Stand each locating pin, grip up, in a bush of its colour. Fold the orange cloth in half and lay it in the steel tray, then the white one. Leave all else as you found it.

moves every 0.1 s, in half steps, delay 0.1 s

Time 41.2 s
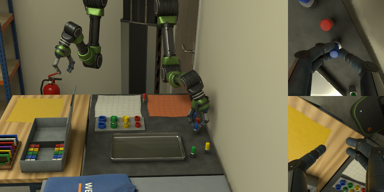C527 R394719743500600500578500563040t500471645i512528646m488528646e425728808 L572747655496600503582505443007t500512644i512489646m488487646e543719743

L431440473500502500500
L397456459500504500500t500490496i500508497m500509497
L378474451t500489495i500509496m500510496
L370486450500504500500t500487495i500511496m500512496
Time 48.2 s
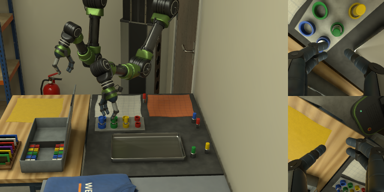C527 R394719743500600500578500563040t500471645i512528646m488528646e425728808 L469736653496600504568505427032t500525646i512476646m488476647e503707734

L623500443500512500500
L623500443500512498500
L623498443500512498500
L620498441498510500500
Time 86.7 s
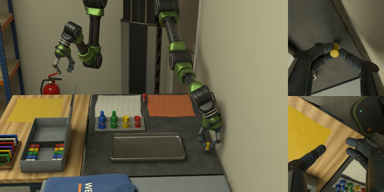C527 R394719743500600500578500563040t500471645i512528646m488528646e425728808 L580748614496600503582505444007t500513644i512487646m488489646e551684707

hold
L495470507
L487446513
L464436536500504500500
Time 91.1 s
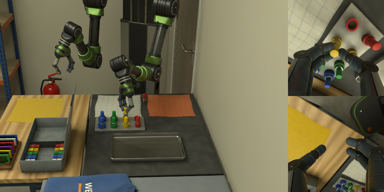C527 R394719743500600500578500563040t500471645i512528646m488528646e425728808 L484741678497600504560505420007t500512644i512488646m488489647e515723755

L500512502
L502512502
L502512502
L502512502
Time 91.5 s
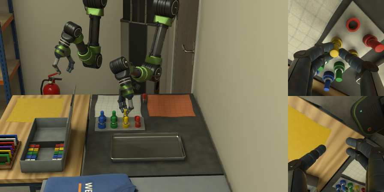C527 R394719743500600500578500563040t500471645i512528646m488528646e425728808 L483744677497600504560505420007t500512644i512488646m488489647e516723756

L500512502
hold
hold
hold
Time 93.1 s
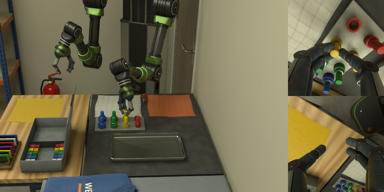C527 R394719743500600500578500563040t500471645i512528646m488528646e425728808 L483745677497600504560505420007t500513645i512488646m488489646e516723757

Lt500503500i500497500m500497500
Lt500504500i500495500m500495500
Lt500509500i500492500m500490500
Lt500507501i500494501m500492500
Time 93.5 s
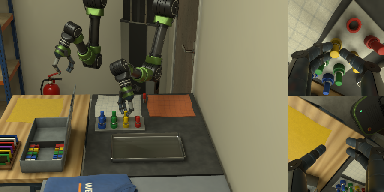C527 R394719743500600500578500563040t500471645i512528646m488528646e425728808 L483746677497600504560505420014t500516645i512484646m488485647e516723757

Lm500495500
hold
Li500499500
L500498502
L500496502
hold
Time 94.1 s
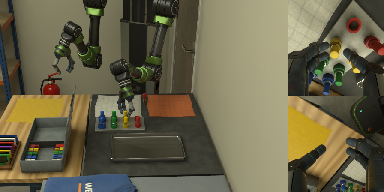C527 R394719743500600500578500563040t500471645i512528646m488528646e425728808 L483746677497600504560505420028t500523646i512478647m488478647e516723757

L502494502
L502490502
L502480502m500499500
L500456502
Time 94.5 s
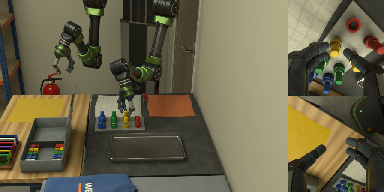C527 R394719743500600500578500563040t500471645i512528646m488528646e425728808 L484745677497600504560505420028t500523646i512478647m488478647e516723757

L498436502496496504500t500501500i500499500
L490426503490480519500m500499500
L480430502482458536500
L470446503474434557500
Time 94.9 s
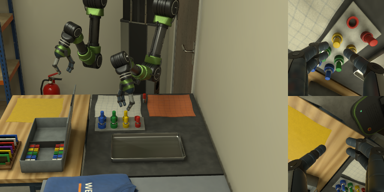C527 R394719743500600500578500563040t500471645i512528646m488528646e425728808 L482733677487599498567507426030t500524646i512477647m488477647e515722754

L466464502468418572500t500501500i500499500m500499500
L468472499464408580500
L474470499467404584500t500501500i500499500
L480466498469404586500
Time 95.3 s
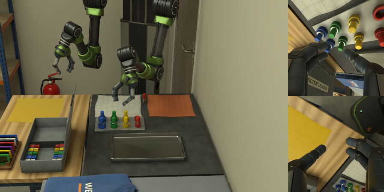C527 R394719743500600500578500563040t500471645i512528646m488528646e425728808 L475727676456582464588532464031t500525646i512476647m488476647e520726763

L488466499473404587500t500501500i500499500m500499500
L498466498475402589500
L508466501480402591500i500499500
L519466504486402590500
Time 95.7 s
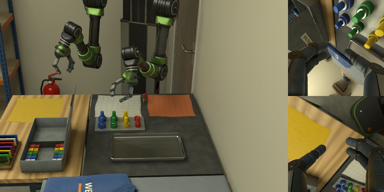C527 R394719743500600500578500563040t500471645i512528646m488528646e425728808 L473721675452553430574567499033t500526646i512476647m488475647e525729772

L525470507490402592500t500501500i500499500m500499500
L533476510496402591500
L540482516500402593500
L545488521506402592500
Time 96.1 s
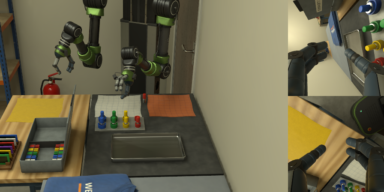C527 R394719743500600500578500563040t500471645i512528646m488528646e425728808 L479715676484528405513596526035t500526646i512475647m488475647e530730782

L549494525510402591500t500501500i500499500m500499500
L551498529516402589500
L552504533522402588500
L552508539528402588500
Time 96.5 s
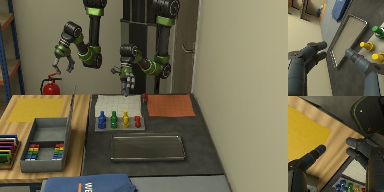C527 R394719743500600500578500563040t500471645i512528646m488528646e425728808 L487715680518534408456587523036t500527646i512474647m488474647e530730782

L551512543530402587500t500501500i500499500m500499500
L547512545533402585500
L543512548537404584500
L537510548541404582500
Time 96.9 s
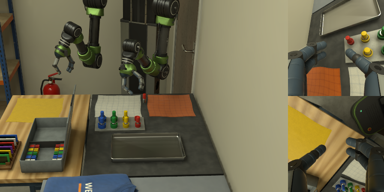C527 R394719743500600500578500563040t500471645i512528646m488528646e425728808 L497718688540569440411544492038t500528646i512473647m488473647e527729776

L534510551545404582500t500501500i500499500m500499500
L529504549547406581500
L525500548547410577500
L518496540544422568500
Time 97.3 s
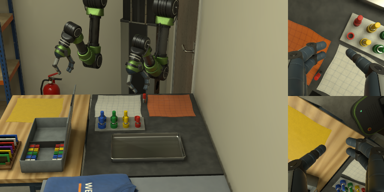C527 R394719743500600500578500563040t500471645i512528646m488528646e425728808 L502720696525594476412512453039t500529646i512473647m488472647e527729772

L514496533536438552500
L506496519522462532500
L503498510
L500498504502494504500
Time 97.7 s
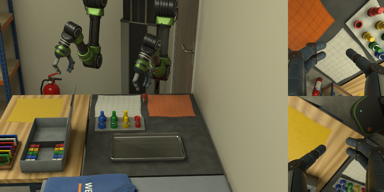C527 R394719743500600500578500563040t500471645i512528646m488528646e425728808 L503720701500600500432500427039t500529646i512472647m488472647e530729770

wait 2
L500500502
hold
B500500501
B501499510
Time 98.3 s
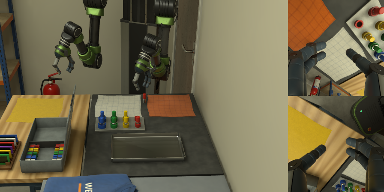C527 R394719743500600500578500563040t500471645i512528646m488528646e425728808 L503720701500600500432500427039t500529646i512472647m488472647e530729770

B502498525
B503496540
B503495553
B504495562
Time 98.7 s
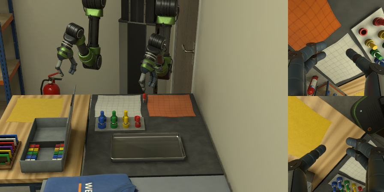C527 R402719732500600500570500571040t500471645i512528646m488528646e426728800 L515720703500600500441500419039t500529646i512472647m488472647e534729774

B505494568
B505494569
B505494566
B505495559
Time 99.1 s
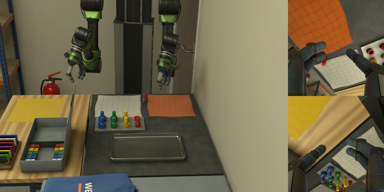C527 R419719715500600500554500584040t500471645i512528646m488528646e429728786 L536720710500600500458500409039t500529646i512472647m488472647e540729783

B504496548
B502497534
B501498518
hold
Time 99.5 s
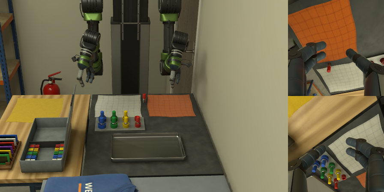C527 R430719708500600500545500589040t500471645i512528646m488528646e432728779 L547720715500600500468500405039t500529646i512472647m488472647e543729788

hold
hold
hold
R526504511500492500500
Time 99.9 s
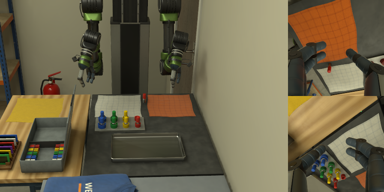C527 R430719708500600500545500589040t500471645i512528646m488528646e432728780 L547720715500600500468500405039t500529646i512472647m488472647e543729788

R556510521500482500500
R591516530502472501500t500504500i500497500m500497500
R614518537503466499500t500502500i500498500m500498500
R625522541503462499500t500505499i500497500m500497500
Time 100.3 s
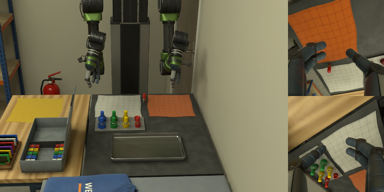C527 R443721712499600501532499595036t500473645i512526646m488526646e434729784 L546720715500600500468500405039t500529646i512472647m488472647e543729788

R629524542503460499500t500500501i500501500m500501500
R631524543503460499500t500499500i500500501m500500501
R633524544505460497500t500499500i500500501m500500501
R633524544505460497500i500499500m500499500
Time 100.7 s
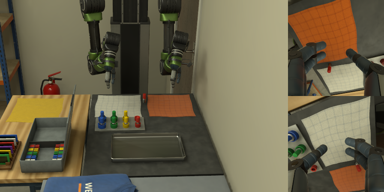C527 R462725718499600502512498599036t500473646i512526647m488526647e435729787 L547720715500600500468500405039t500529646i512472647m488472647e543729788

R633524544503460497500
R633524544503460497500t500504499i500496499m500496499
R631526543503460497500t500501500i500499500m500499500
R625534541503464499500t500503499i500497499m500497499
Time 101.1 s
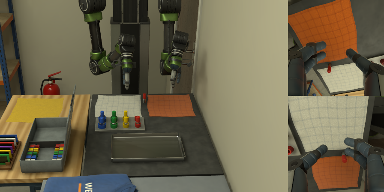C527 R485729725498600504489496599032t500475645i512524646m488524646e439729788 L547720715500600500468500405039t500529646i512472647m488472647e543729788

R616544538503472499500t500499501i500501500m500501500
R595548531503482499500
R568544522t500499501i500501501m500501501
R540530513
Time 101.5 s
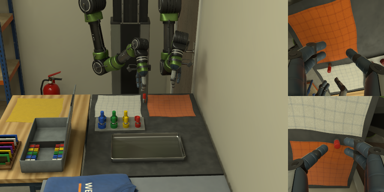C527 R505737731497600505473494596033t500475646i512524646m488524646e444729788 L547720715500600500468500405039t500529646i512472647m488472647e543729788

hold
hold
hold
hold
hold
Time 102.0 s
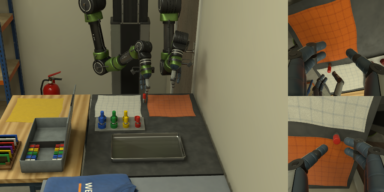C527 R507739732498600505473494596032t500475646i512524647m488524647e444729788 L547720715500600500468500405039t500529646i512472647m488472647e543729788

hold
R498500499
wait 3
R497516501t500503500i500497500m500497500
R497532501499500497500t500504499i500496499m500496499
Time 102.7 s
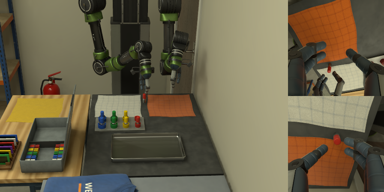C527 R507740731498600505473494596032t500475646i512524647m488524647e444729788 L547720715500600500468500405039t500529646i512472647m488472647e543729788

R495544503t500503500i500496500m500496500
R495542503t500502499i500497499m500497499
R497530503t500506498i500495498m500495498
R499518502t500504500i500495500m500495500
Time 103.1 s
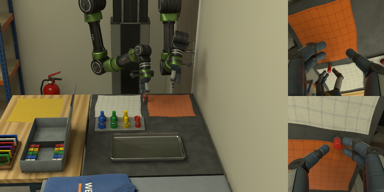C527 R507746731499600505473495596025t500478645i512520647m488520647e441729790 L547720715500600500468500405039t500529646i512472647m488472647e543729788

R499506502
Rt500502501
Rt500503500i500496500m500496500
Rt500504500i500495500m500495500
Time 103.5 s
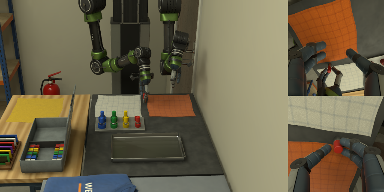C527 R507748731499600505473495596016t500483645i512516647m488516647e440729791 L547720715500600500468500405039t500529646i512472647m488472647e543729788

Rt500504500i500495500m500495500
Rt500504501i500495500m500495500
Rt500502499i500498499m500498499
Rt500508496i500494497m500494497
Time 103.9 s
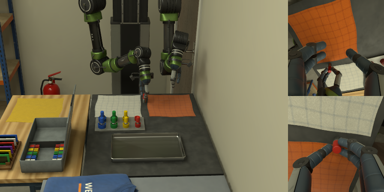C527 R507748731499600505473495596010t500485646i512512647m488512647e440729791 L547720715500600500468500405039t500529646i512472647m488472647e543729788

Rt500513493i500490495m500490495
Rm500489495
R498484499t500513495i500489496
R499456497t500512495m500489495
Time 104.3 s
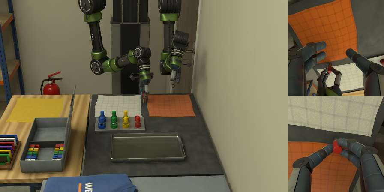C527 R507748731499600505473495596007t500487644i512511646m488512646e440729791 L547720715500600500468500405039t500529646i512472647m488472647e543729788

R497436484500504500500
R492430461500514500500
R486444432500526500500
R482464406500538500500
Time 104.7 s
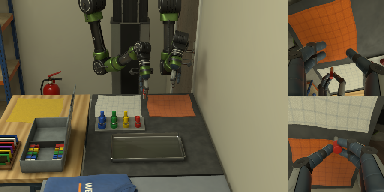C527 R506738727500600505477495597007t500487644i512511646m488512646e444728787 L547720715500600500468500405039t500529646i512472647m488472647e543729788

R480482388499544502500
R479492379499546502500
R478496375499548502500
R476498374500548500500
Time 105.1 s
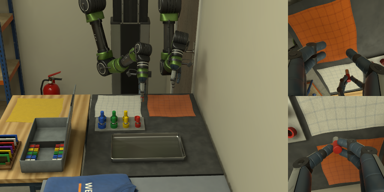C527 R503735705500600506506494600007t500487644i512511646m488511646e453724773 L547720715500600500468500405039t500529646i512472647m488472647e543729788

R476498374498548499500
R477498379498546499500
R480506394497540501500
R486518422497530501500
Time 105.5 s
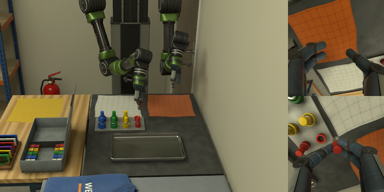C527 R499735687502600506530494595007t500487644i512511646m488511646e457719763 L547720715500600500468500405039t500529646i512472647m488472647e543729788

R490522453497518501500
hold
hold
R498500499
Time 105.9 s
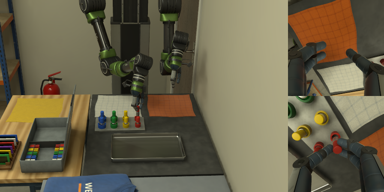C527 R498739678502600505540495591007t500487644i512511646m488511646e459716757 L547720715500600500468500405039t500529646i512472647m488472647e543729788

hold
hold
hold
R497502503
R497506503501502498500
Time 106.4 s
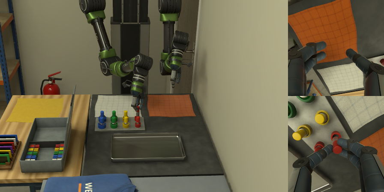C527 R498739678502600505540495592007t500487644i512511646m488511646e458716757 L547720715500600500468500405039t500529646i512472647m488472647e543729788

R497510503
R497512501
R497512501
R497512501
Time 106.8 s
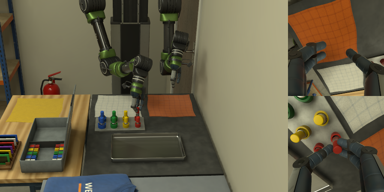C527 R498741678502600505541494591007t500487644i512511646m488511646e458716757 L547720715500600500468500405039t500529646i512472647m488472647e543729788

R499512502
R499512502
R499512502
R497512501
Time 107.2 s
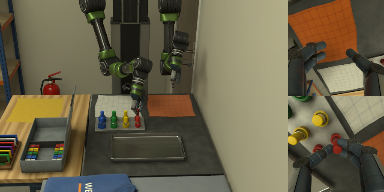C527 R498743678502600505541494591007t500487644i512511646m488511646e458717758 L547720715500600500468500405039t500529646i512472647m488472647e543729788

R497512501
R497512501
R499508502t500511496i500489495m500489496
hold
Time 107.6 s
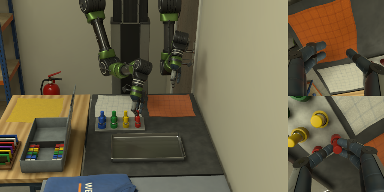C527 R498745678502600505541494591007t500487644i512511646m488511646e457717758 L547720715500600500468500405039t500529646i512472647m488472647e543729788

hold
Rt500506498i500494498m500495498
Rt500501500i500500501m500501500
Rt500499500i500502500m500502500
Rt500497500i500503500m500503500
Rt500496500i500504500m500503500
Rt500492500i500509500m500508500
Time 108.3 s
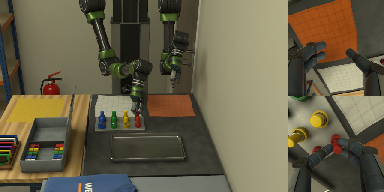C527 R498746678502600505541494591012t500485645i512514646m488514646e457717759 L547720715500600500468500405039t500529646i512472647m488472647e543729788

Ri500509500
Rt500495501i500506500
hold
hold
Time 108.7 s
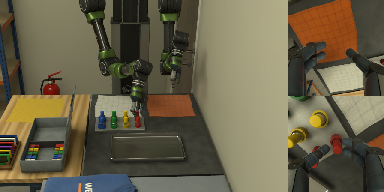C527 R498746678502600505541494591027t500477645i512522647m488521646e457717759 L547720715500600500468500405039t500529646i512472647m488472647e543729788

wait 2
R497496501
hold
R497492501 L508508509500494500500t500503500i500497500m500497500
R499486502 L523526518500484500500
R502472507500498500500t500492500i500508500m500509500 L541546530500474500500t500507500i500493500m500493500
